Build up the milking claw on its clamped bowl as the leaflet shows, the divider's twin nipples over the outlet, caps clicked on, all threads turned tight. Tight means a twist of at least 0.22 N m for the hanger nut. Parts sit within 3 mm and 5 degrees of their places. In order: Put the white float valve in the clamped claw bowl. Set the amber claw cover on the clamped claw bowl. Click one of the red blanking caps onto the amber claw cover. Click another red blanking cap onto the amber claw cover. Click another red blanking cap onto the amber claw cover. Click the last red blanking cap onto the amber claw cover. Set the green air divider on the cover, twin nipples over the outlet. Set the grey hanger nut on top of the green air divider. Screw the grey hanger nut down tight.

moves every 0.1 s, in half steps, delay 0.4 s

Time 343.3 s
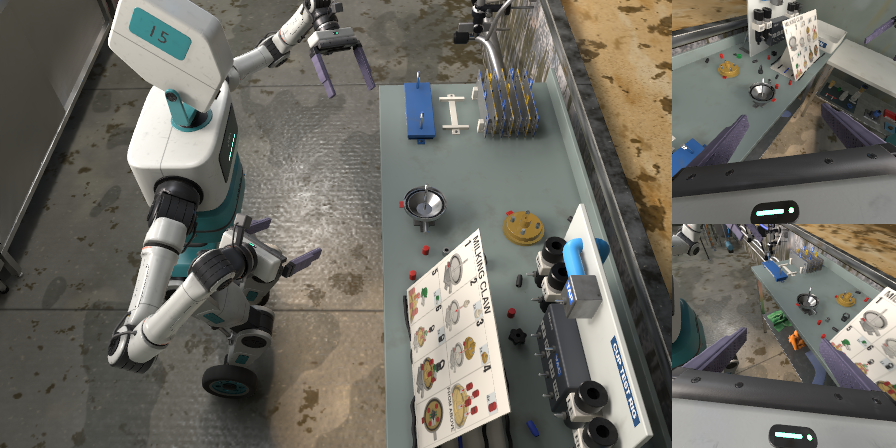C552 R464752445544558569582507443128e383767386 L498754568534556424423470444128e436775647

hold
B501500498
B504500491
B507500482
B511500473
L501500499 B515499464
B518499456
R500502497 B521499449
L500500497 B523499443
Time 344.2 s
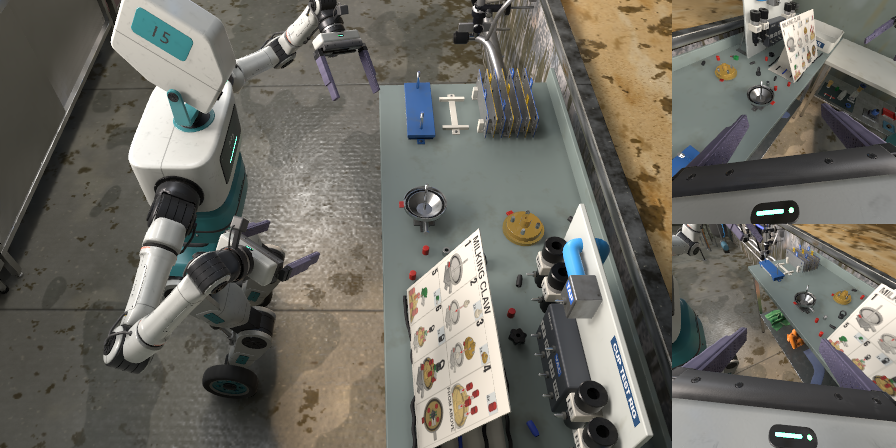C552 R463752442546558567579507439128e380767386 L502754563531555423421470447128e441775645

B526499437
B528498431
R500500500 B530498427
R499500499 B531498424
B532498422
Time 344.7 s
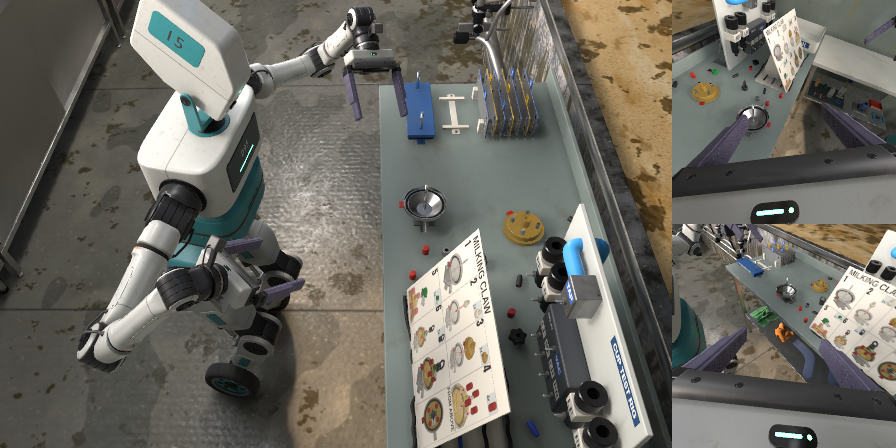C552 R457752426558558557566507425128e367767388 L519754538515556418412470463128e472775631

B532497420
B532497420
L499500499 B532498421
B532498423
B531498426
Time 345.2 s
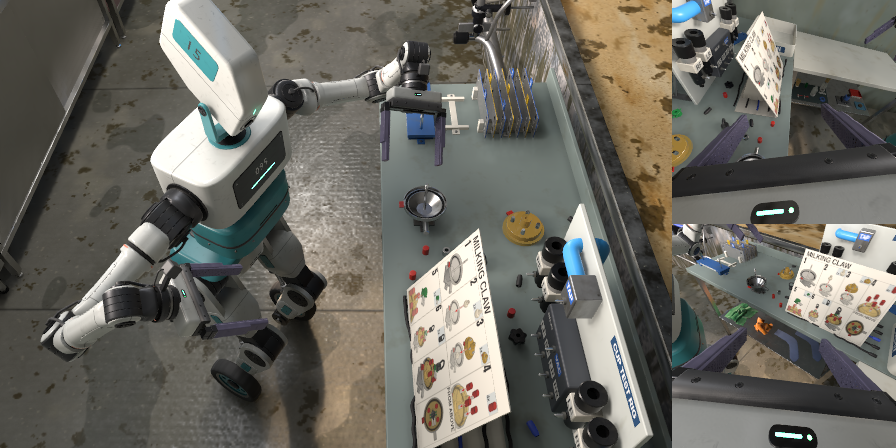C552 R444752408571558540545507411128e346767395 L533754500494556417405470487128e516775599

B529498429
B526498434
B524498440
B522499446
B519500453
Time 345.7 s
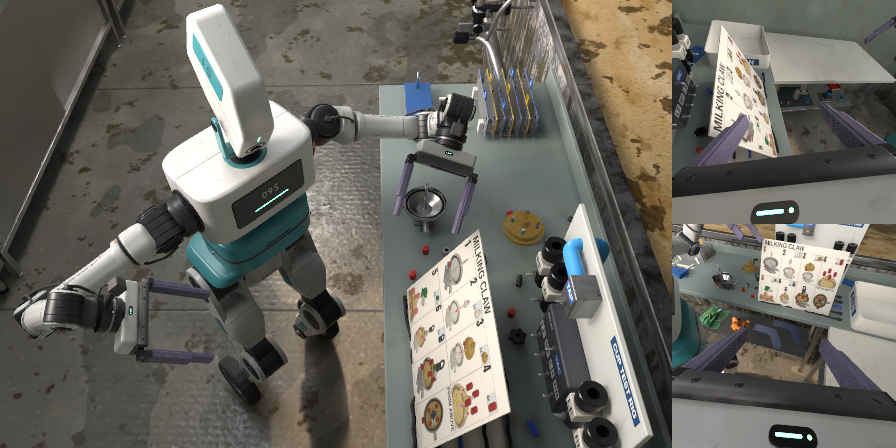C552 R423752390580558515514507401128e327767408 L536754448467556424406470518128e549775552

R501500501 L501500501 B516500461
R501500501 B513499469
B509499478
B505500487
R501498501 L502498504
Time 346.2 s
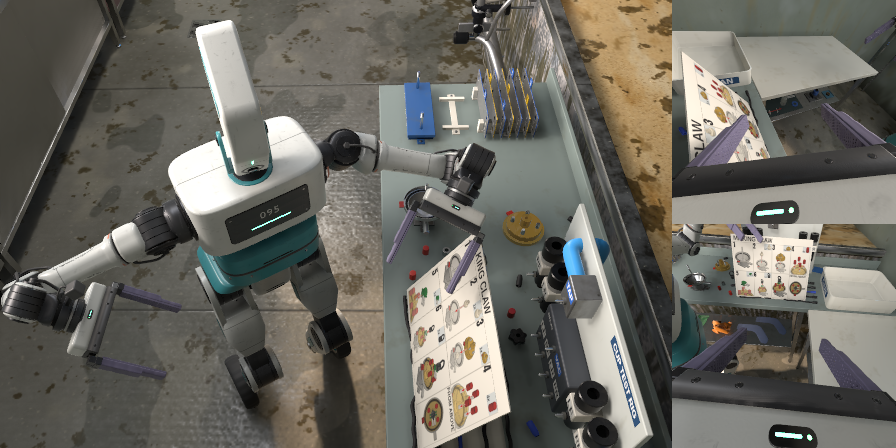C552 R406752383582558498492507401128e315767422 L529755416452556432412470538128e565775512

hold
hold
hold
hold
L503500503500500500460
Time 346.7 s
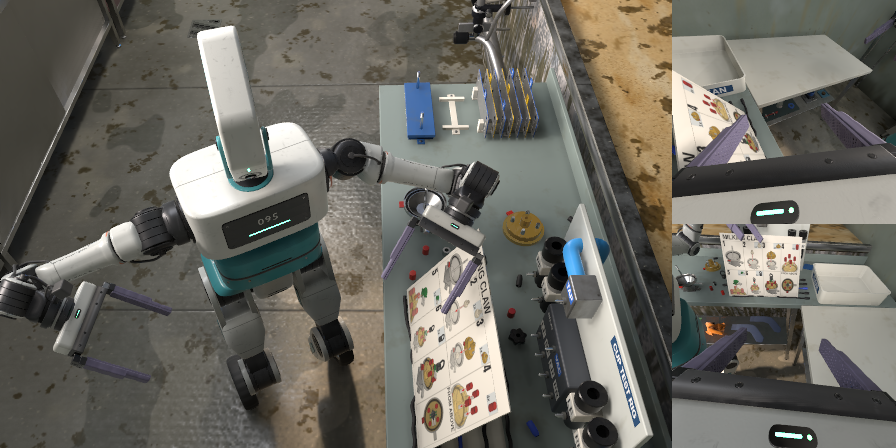C552 R401752382581558493487507401128e312767427 L527754408448556435415470543128e568775499

L513494515500498500460
L528488531500496497460
L549478553498496496500
L564474569498494496500
L570472577500494494460e499482564
L572472579500494494460e497486548
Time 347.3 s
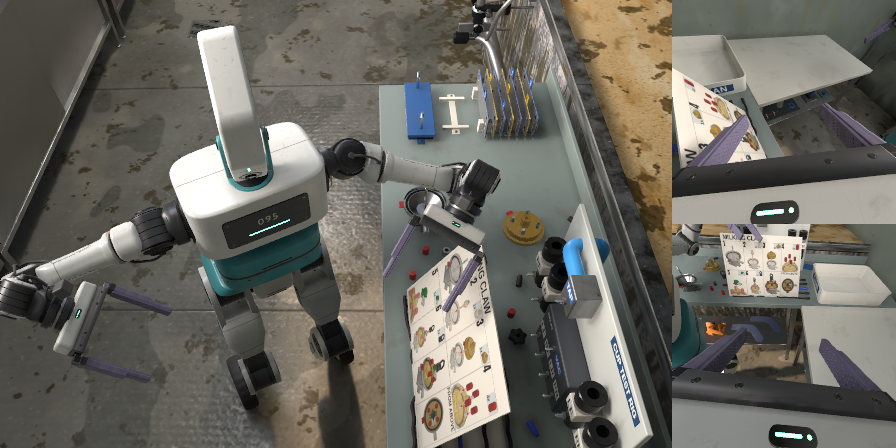C552 R402752381581558493487507401128e312767426 L528754409449556435414470542128e568774501

L573474577500492494460e495494538
L575478578500492494475e495492536
L577484578500492494500e495488536
L580492575498492493500e492492539
L583504572500492492500e490496537
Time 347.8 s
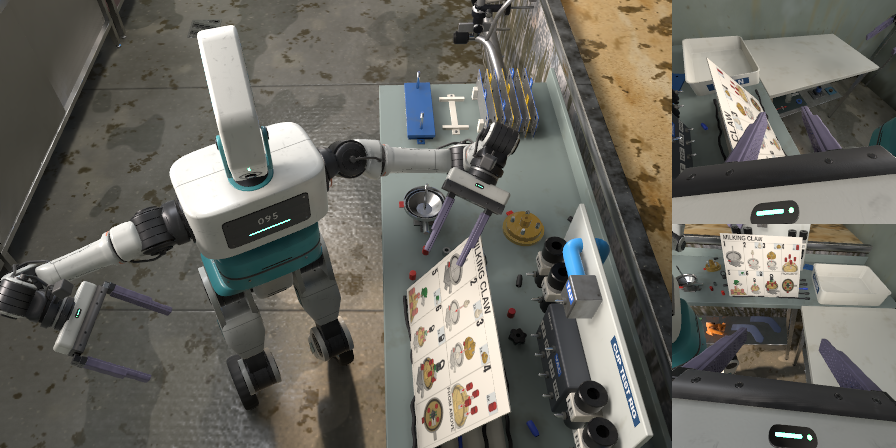C552 R401752382582558493487507401128e312767426 L545747427455556431411475538051e568770516

L585514569500492492500e490500532
L588528564498490493500e489506530
L586542557498490493500e486514530
L585556550498490493500e484518529
L583564546498490493500e482520529
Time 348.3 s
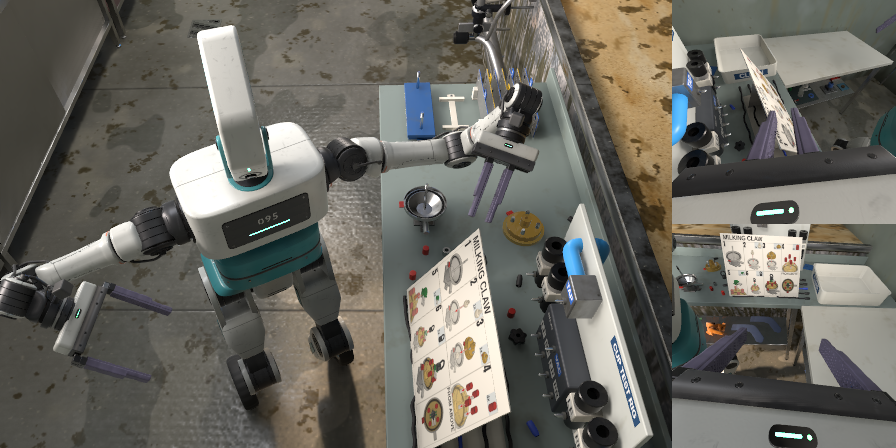C552 R401752382582558493487507401128e312767426 L564743446463557427407480532026e566769526

L580570546498490493500e479518532
L577572546498490493500e479512535
L574574546500490492500e482504535
L574574546501490493500e484500529
L572574546500490494500e490498520
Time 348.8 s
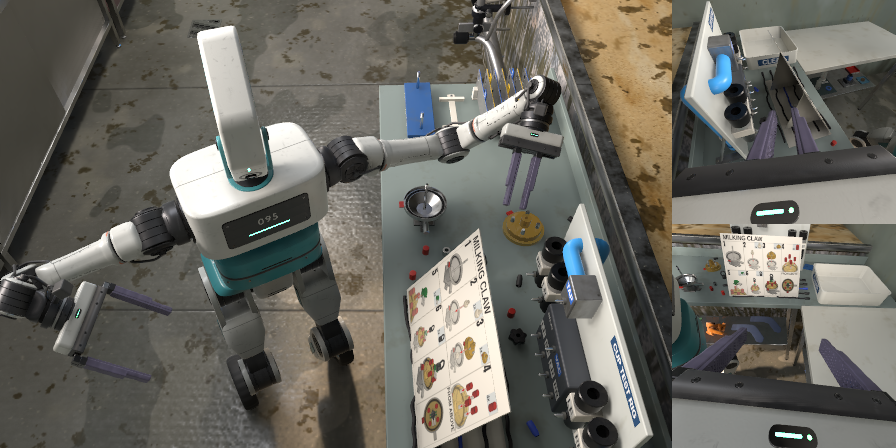C552 R402752382582558493487507401128e312767426 L589755463474557422404487524026e562773534

L569574546500492494500
L569576546501492493500
L567576545501492493500
L567576545501492493500
L562572542501492496500
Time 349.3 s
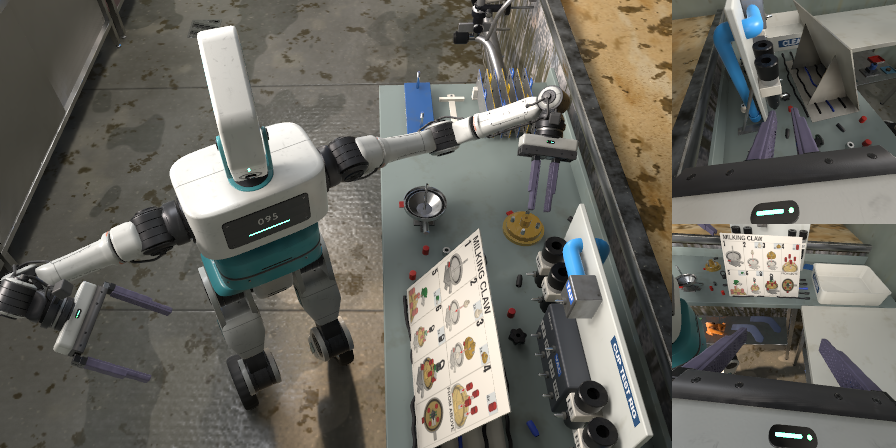C552 R402752382581558493487507401128e312767426 L610775476484556419401493516026e557775542

L551556533501492496500
L536538522
L519520512
L507506504501498499500
hold
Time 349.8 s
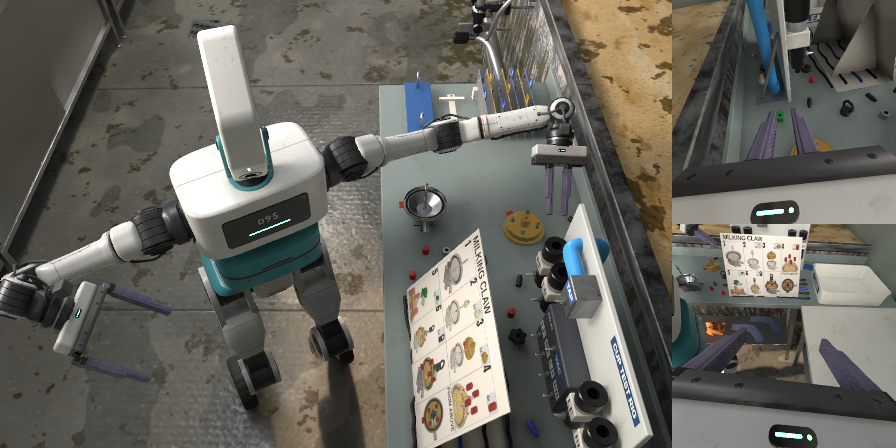C552 R402752382581558493487507401128e312767427 L628796489492557418400498509026e560771540

hold
B501500500
B509500498
L500500500 B524500493
B539500489
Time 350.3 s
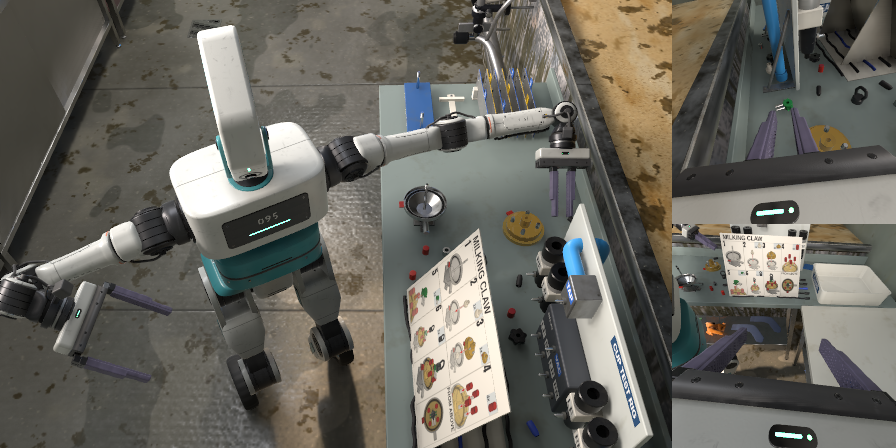C552 R402752382581558493487507401128e312767426 L633801492495557418400500507026e562767537

B548499487
B549499487
B542500488
B528500492
B511500497
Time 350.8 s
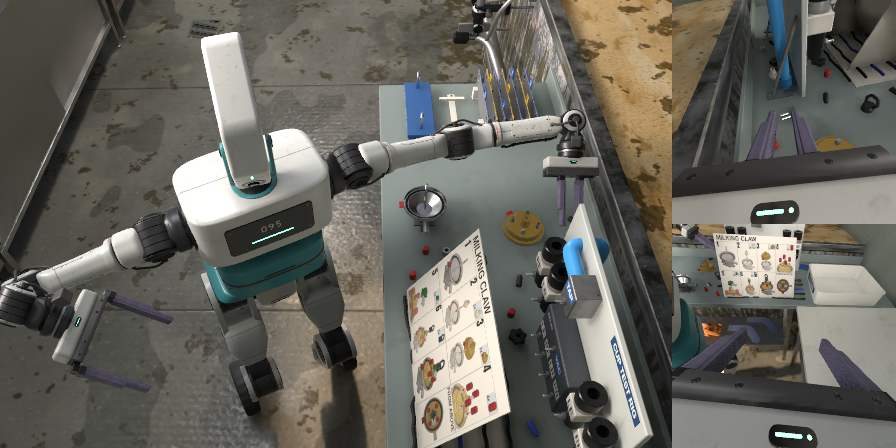C552 R403752376581557492485506401128e315767420 L636801484494557418400500508026e567767527

hold
hold
hold
hold
hold
